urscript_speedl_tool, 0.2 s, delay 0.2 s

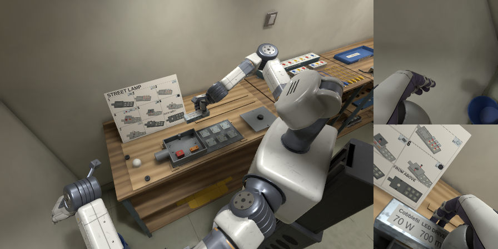R 50 676 734, -5 100 -3, -41 0 91, 39, tips 15 19 124, 24 74 126, 6 74 125, -10 43 56, -22 42 51. L -392 652 219, 0 100 0, 100 0 -5, 96, tips 15 12 123, 21 -106 124, 4 -106 125, -13 -107 122, -28 -104 102. Base. Camera 854, -3 72 69, 100 4 0

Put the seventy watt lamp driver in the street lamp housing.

speedl(in_tool([0.154, -0.071, 0.122, 0.01, 0.01, 0.00]), a=5) # right
rq_move(189) # right
set_thumb([0.000, 0.000, 0.000]) # right
set_index([0.000, 0.000, 0.000]) # right
set_middle([0.000, 0.000, 0.000]) # right
set_ring([0.000, 0.000, 0.000]) # right
set_little([0.000, 0.000, 0.000]) # right
speedl(in_tool([0.000, 0.000, 0.000, 0.00, 0.00, 0.00]), a=5) # left
rq_move(0) # left
set_thumb([0.000, 0.000, 0.000]) # left
set_index([0.000, 0.000, 0.000]) # left
set_middle([0.000, 0.000, 0.000]) # left
set_ring([0.000, 0.000, 0.000]) # left
set_little([0.000, 0.000, 0.000]) # left
set_base([0.000, 0.000, 0.00])
